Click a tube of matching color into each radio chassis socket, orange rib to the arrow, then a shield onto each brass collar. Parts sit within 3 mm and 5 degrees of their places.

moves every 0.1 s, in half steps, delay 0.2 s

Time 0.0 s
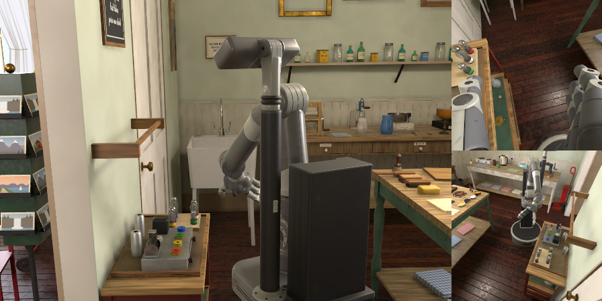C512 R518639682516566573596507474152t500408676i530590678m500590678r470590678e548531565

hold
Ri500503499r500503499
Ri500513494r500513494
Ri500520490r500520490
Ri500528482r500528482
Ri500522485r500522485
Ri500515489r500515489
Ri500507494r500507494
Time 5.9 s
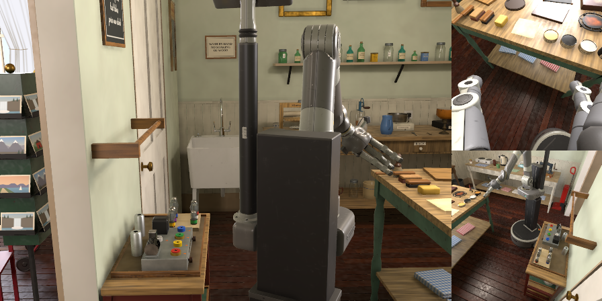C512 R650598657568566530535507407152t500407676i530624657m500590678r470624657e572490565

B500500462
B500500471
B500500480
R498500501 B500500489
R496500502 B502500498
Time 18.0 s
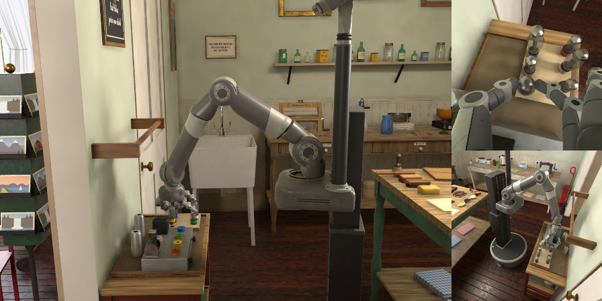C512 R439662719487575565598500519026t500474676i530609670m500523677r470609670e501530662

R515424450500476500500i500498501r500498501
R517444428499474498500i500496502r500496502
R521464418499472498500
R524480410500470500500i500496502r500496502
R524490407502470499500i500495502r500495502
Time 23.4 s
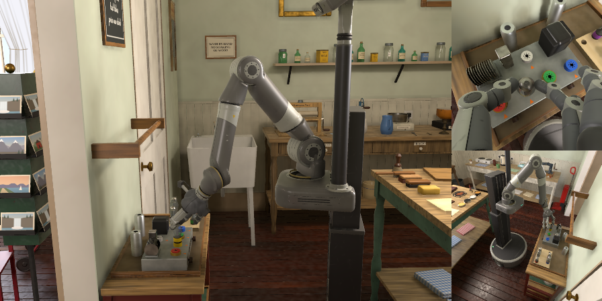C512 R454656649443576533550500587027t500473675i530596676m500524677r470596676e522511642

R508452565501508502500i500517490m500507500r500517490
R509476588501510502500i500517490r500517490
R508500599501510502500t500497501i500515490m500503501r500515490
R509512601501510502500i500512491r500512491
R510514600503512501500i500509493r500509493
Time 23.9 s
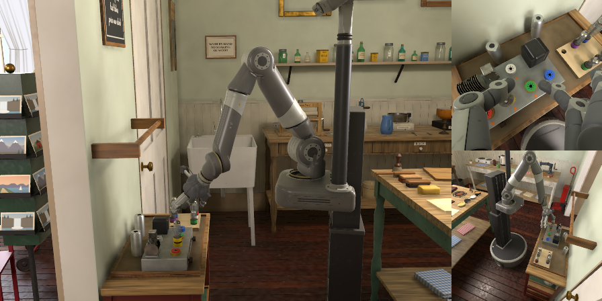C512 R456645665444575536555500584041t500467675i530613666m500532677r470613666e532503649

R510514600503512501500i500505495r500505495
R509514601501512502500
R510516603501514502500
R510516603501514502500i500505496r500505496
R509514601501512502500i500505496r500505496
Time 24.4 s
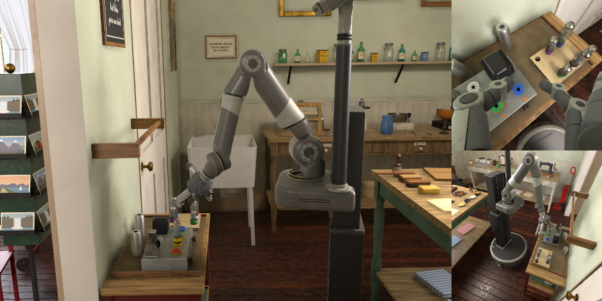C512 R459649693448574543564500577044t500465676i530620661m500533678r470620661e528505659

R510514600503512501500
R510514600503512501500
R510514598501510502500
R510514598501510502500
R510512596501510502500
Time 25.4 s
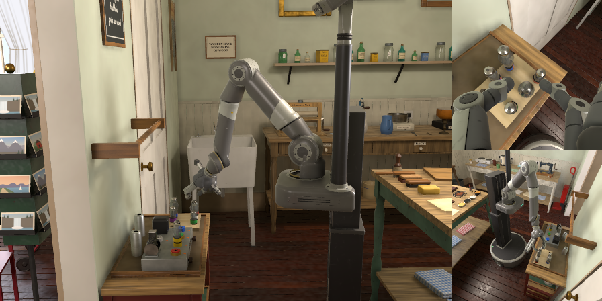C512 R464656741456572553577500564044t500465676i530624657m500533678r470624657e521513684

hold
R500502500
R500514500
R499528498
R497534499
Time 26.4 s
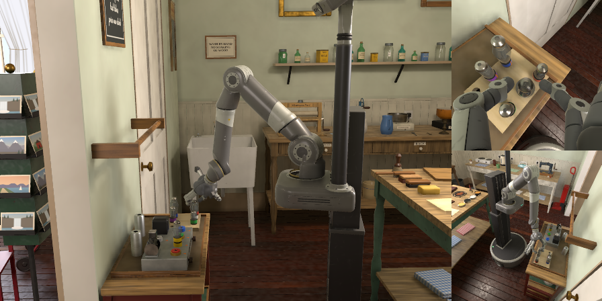C512 R464665742456572554577500564044t500465676i530624657m500533678r470624657e515520688

hold
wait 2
Rt500509500m500491500
Rt500502499m500497499
Rt500505499i500498501m500493498r500498501
Rt500506500i500500499m500495500r500500499
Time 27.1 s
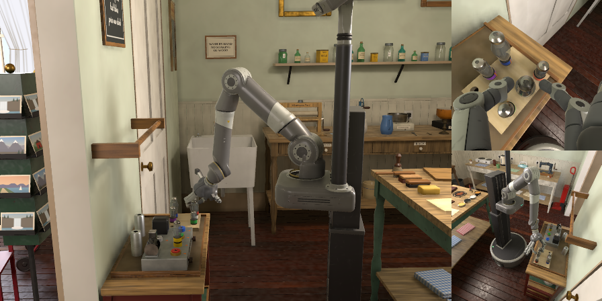C512 R464667741456572554577500564041t500467676i530624657m500531678r470624657e514522689

Rt500505500i500501499m500496500r500501499
Rt500504500m500497501
Rt500501499m500498499
Rt500503499i500495504m500493498r500495504
Rt500506498i500493506m500489496r500493506
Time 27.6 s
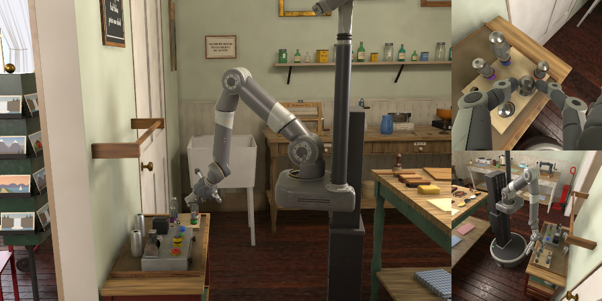C512 R464667741456572554577500564029t500473676i530625656m500525678r470625656e514522689

Rt500507498i500493506r500493506
R500486500498498501500t500508498i500492506m500489497r500492506
R500464500500494500500i500492506m500490497r500492506
R501440502500484500500i500492506r500492506
R503424501500474500500i500492505r500492505
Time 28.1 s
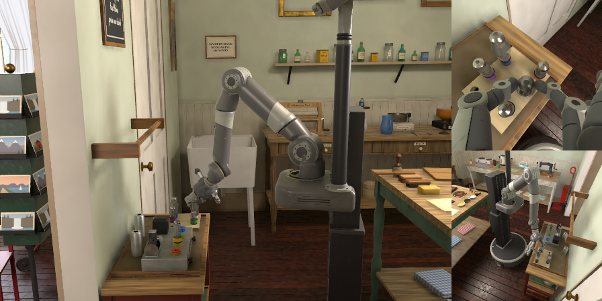C512 R464666741456572553577500564027t500473676i530617663m500523677r470617663e515521689

R502416499498466501500i500492505r500492505
R498418492498462501500i500492505r500492505
R494426479500462500500i500492505r500492505
R485438463500462500500i500492504r500492504
R480454452498462501500
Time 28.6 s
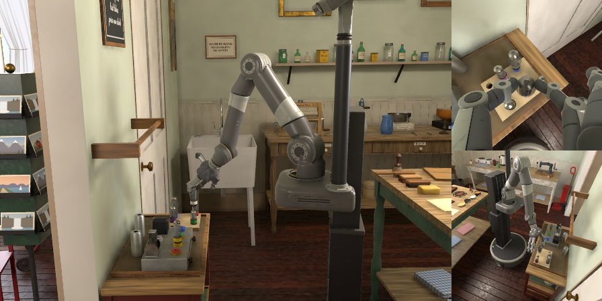C512 R464647741444572541559500581027t500473676i530605671m500523677r470605671e535506691

R479468446498462501500
R477478442500462500500i500496501r500496501
R475486438500462500500
R475492437498462501500
R475498438498462501500
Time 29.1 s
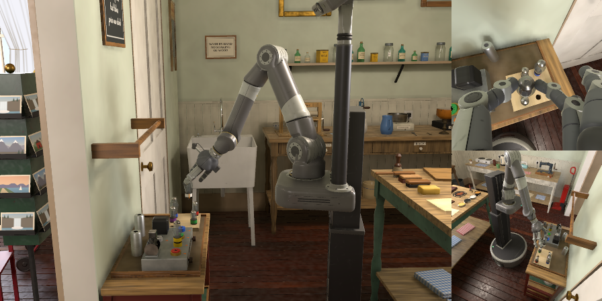C512 R458635727433572519527500596027t500473676i530597675m500523677r470597675e550500692

R474500439498462501500
R473502438497462499500
R474500439497462499500e511524553
R475498441498462501500e498520537
R475500438498462501500e484518522
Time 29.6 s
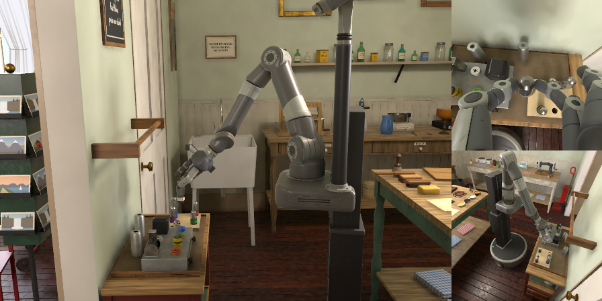C512 R451634708432572492489500599027t500473676i530594676m500523677r470594676e555504704

R473502438498462501500e473516509
R473502438500462500500e464512500
R474502435500462500500
R474502435500462500500
R474504435500464500500
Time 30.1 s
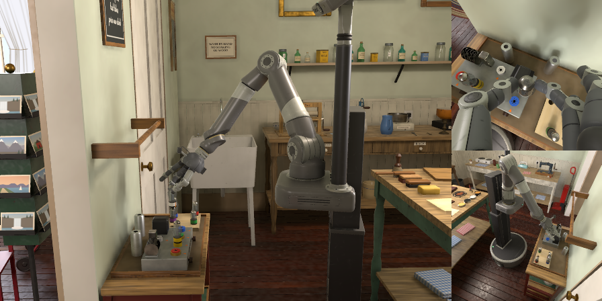C512 R444634693437572471458500591027t500473676i530594676m500523677r470594676e550507707

R473508433500464500500
R469514430500462500500
R471528434500464500500e440540506
R474544439500466500500e438550511
R479550455498470501500
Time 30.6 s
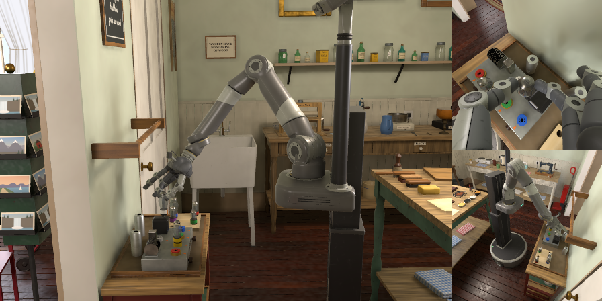C512 R437636674451572451429500570027t500473676i530594676m500523677r470594676e536512704

R485550474498478501500
R493538490500488500500
R499516498
hold
R500498500501500502500
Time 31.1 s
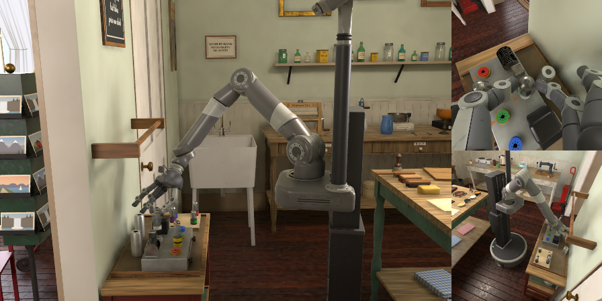C512 R432648663465572440414501551027t500473676i530594676m500523677r470594676e522525707

R500500500
hold
hold
R500506500t500517494i500506498m500475490r500506498
R500514500t500530486i500508497m500457477r500508497
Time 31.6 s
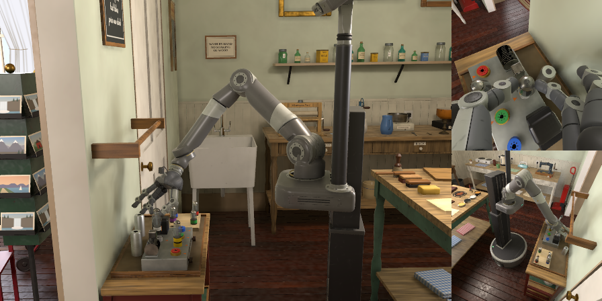C512 R432649663465572440414500551027t500473676i530594676m500523677r470594676e522525707

R500516500t500539479i500504498m500445464r500504498
R502514499t500539479i500499501r500499501
R502512499i500496502m500445464r500496502
R500512500i500496502r500496502
R498510501m500445463
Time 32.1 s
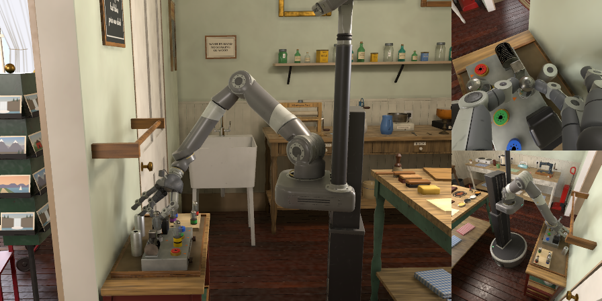C512 R432652663465572440414500551024t500475675i530599674m500523677r470599674e520527708

R500508500
hold
R502502499
hold
hold
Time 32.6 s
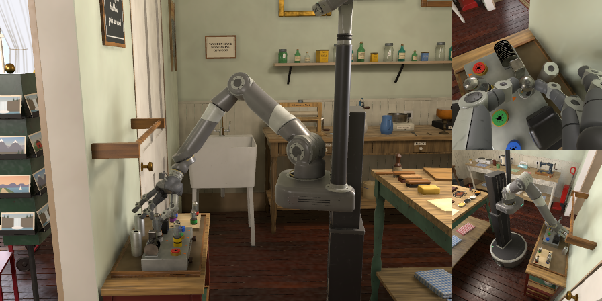C512 R432654663465572440414500551024t500475675i530596676m500523677r470596676e519529709

R500508500e499508507
R500516500e496512509
R501518502e493512508
R501520502e493514508
R500524500e492516506
R499524503e493514504
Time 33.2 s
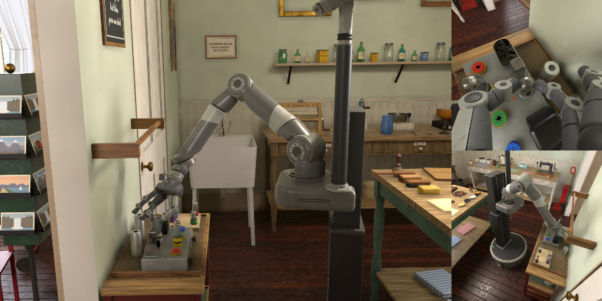C512 R432655663465572440414500550024t500476674i530596676m500523677r470596676e519530710

Re493514504
hold
hold
R498516501
R498510501
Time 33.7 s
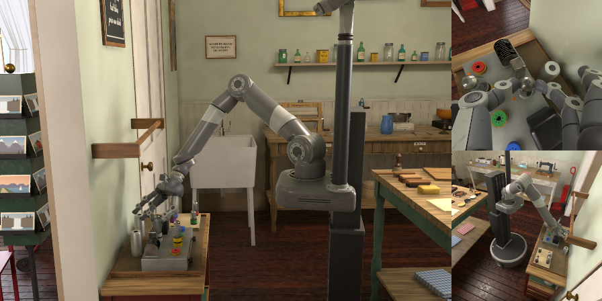C512 R432656663464571440413499550024t500476674i530596676m500523676r470596676e519531711

R498502501
R498494501
R498492501
hold
hold
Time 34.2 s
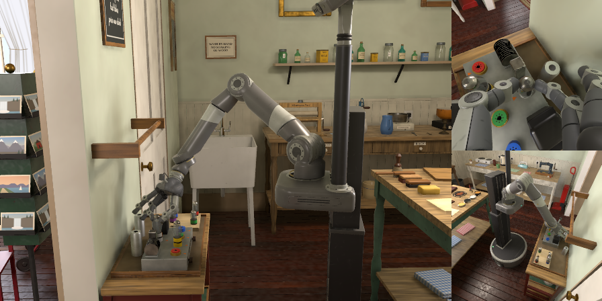C512 R432655663465572440414500550024t500475674i530596676m500522677r470596676e519530710

R499496503t500521492m500469486
R499498503t500501500m500499500
Rt500499500m500501500
R500494500t500498500m500502500
R500476500t500497499m500503500
R501456506500502500500t500494500i500508496m500507500r500508496e521470489
R505446531500508500500t500493500i500517491r500517491e533464494
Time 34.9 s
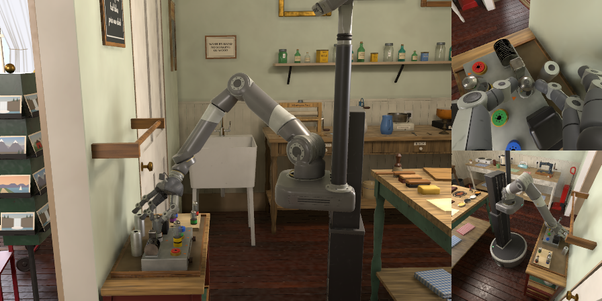C512 R432655663465572440414500551029t500472675i530596676m500524677r470596676e519529709

R506450560499514498500t500495501i500517490m500505501r500517490e539466502
R507474580499518498500i500516489m500503501r500516489e534482514
R509498592500518500500i500513490r500513490e529498526
R509512597500520500500i500511491r500511491e523506533
R507514597500522500500e521510532
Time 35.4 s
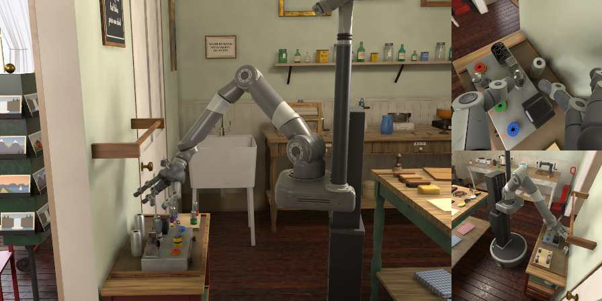C512 R433643675459572444419500559042t500466676i530613666m500532678r470613666e528521709

R508514595500522500500i500504497r500504497e520512530
R508514595500522500500e520512530
R509514597500522500500e519512528
R509516597500522500500e519514528
R508516595500524500500e518514527
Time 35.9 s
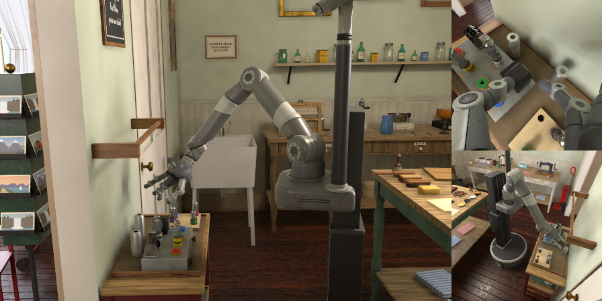C512 R435647701449572453432501574043t500465676i530625657m500532678r470625657e534523717

R508514595500524500500e515514526
R508514595501522502500e514518527
R508516595503520501500e513520525
R507516593502518499500e510520524
R506512587500518500500
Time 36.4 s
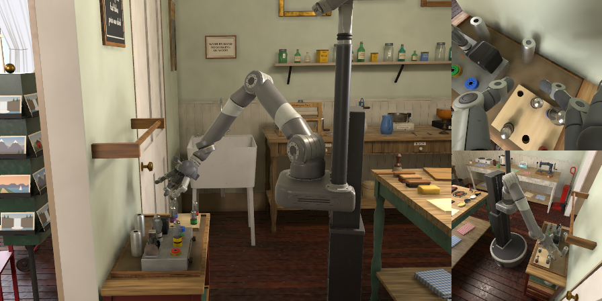C512 R437651728440572464450501586043t500465676i530625657m500532678r470625657e538528725

R505510572500514500500
R505508549500510500500
R501502524
R502502508
hold
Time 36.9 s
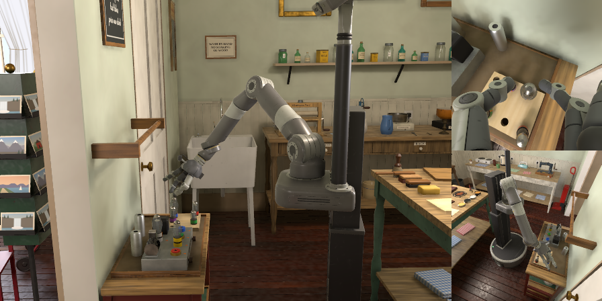C512 R439654749436572473462501593043t500465676i530625657m500532678r470625657e540533730

R500500500
R499502498
R499514498503500501500
R500526500
R500534500
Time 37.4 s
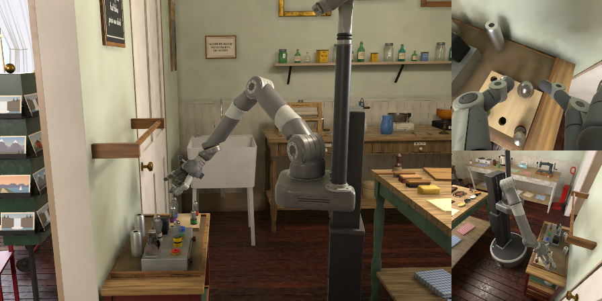C512 R439655750436572474463500593043t500465676i530625657m500532678r470625657e540533730

R498534501
R500528500e501522515
R500520500
R502514499
R499508498
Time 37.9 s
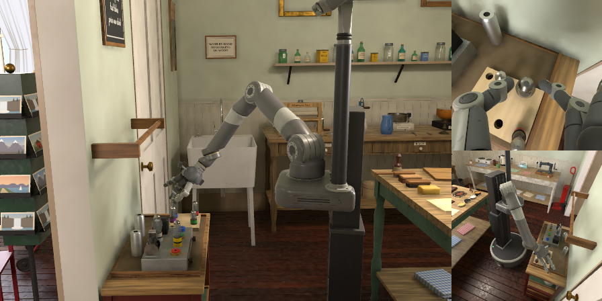C512 R439663750436572474463500593043t500465676i530625657m500532678r470625657e539539734

R499504498
hold
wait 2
Rt500508500m500491500
Rt500501500m500498500
Rt500504499i500498501m500493498r500498501
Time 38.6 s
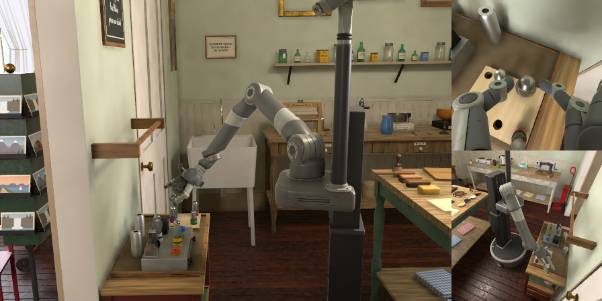C512 R439665750436572474463500593043t500465676i530625657m500532678r470625657e539540735

Rt500505500i500500499m500494500r500500499
Rt500505500i500501499m500495500r500501499
Rm500497501
Rt500501500i500500501m500498499r500500501
Rt500503498i500494505m500493497r500494505
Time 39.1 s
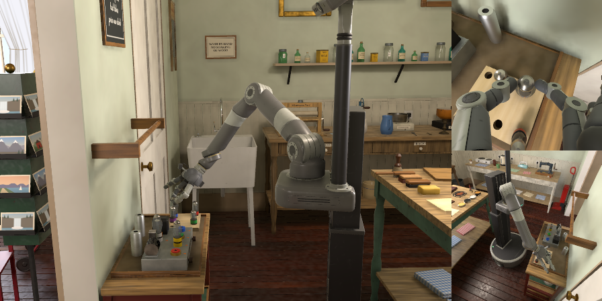C512 R439665750436572474463500593030t500471676i530624657m500525678r470624657e539540735

Rt500506498i500493506m500488496r500493506
Ri500490508m500489496r500490508
R500488500t500508498i500493505m500489497r500493505
R500466500500502500500i500495504r500495504
R501438497500504500500i500498501r500498501
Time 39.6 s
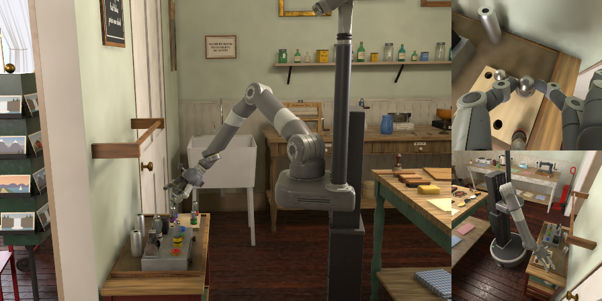C512 R439665750436572474463500593028t500471676i530615665m500523677r470615665e539540735

R502416495500506500500e519438463
R505410479500510500500e527430457
R511418456500510500500i500503498r500503498
R517436431500510500500
R519454414500512500500
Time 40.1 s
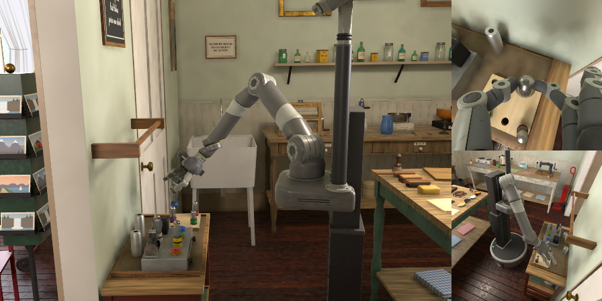C512 R439648748434572478468499595028t500472676i530604673m500523678r470604673e543527727

R523474408498512501500e537454463
R524486402498512501500e541468479
R521494413500510500500e535480489
R517500433499506498500e528490502
R513502446497504499500e514492497
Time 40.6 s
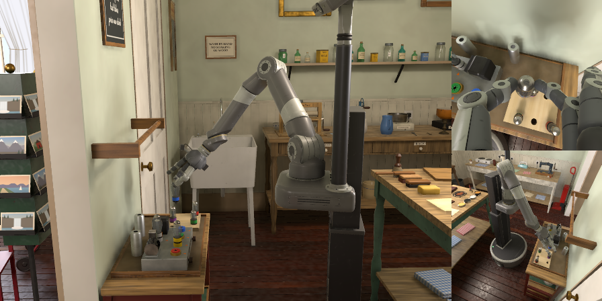C512 R445636723432572487480499598028t500472676i530605672m500523678r470605672e554511715

R513504451498504501500e492482471
R514504444500506500500e473472442
R514504435500506500500
R516504434500508500500
R517512433500510500500
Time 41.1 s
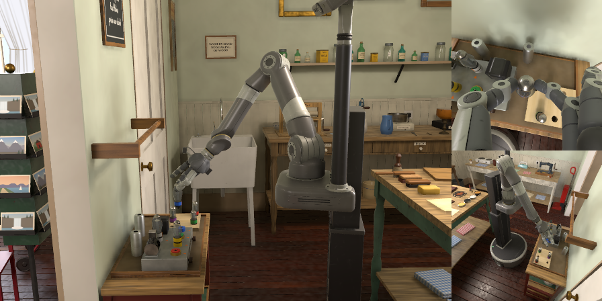C512 R449637707431572490486500599028t500472676i530605672m500523678r470605672e552505705

R518522426500508500500
R516532434500508500500
R510538459
R506534481499504498500
R502518495
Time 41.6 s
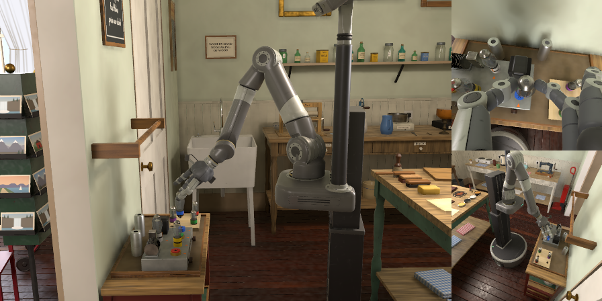C512 R453642690431572495492500600028t500472676i530605672m500523678r470605672e543503692

hold
hold
hold
hold
R500508500501500502500
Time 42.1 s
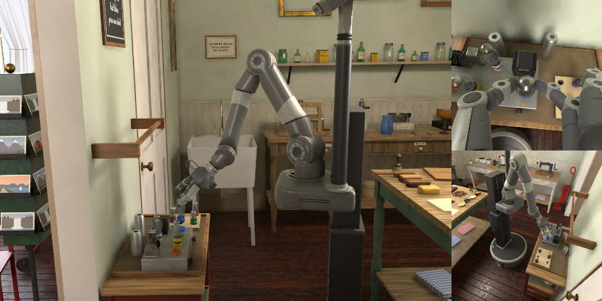C512 R454646688431572496494500600028t500472676i530605672m500523678r470605672e539505692

R501516502t500517494i500506496m500475490r500506496
R501518502t500530487m500457476
R500516500t500539480i500505497m500445464r500505497
R499512498t500539480i500501499m500446464r500501499
R500510500t500539480m500445464
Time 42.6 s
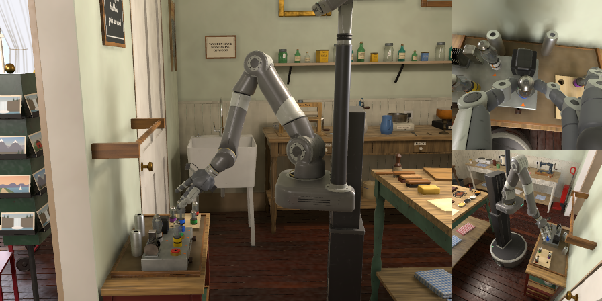C512 R454649688430572496494500600026t500473675i530609670m500522677r470609670e536507693

R500510500i500499501r500499501
R500508500i500496502r500496502
R500504500
hold
Ri500495502r500495502
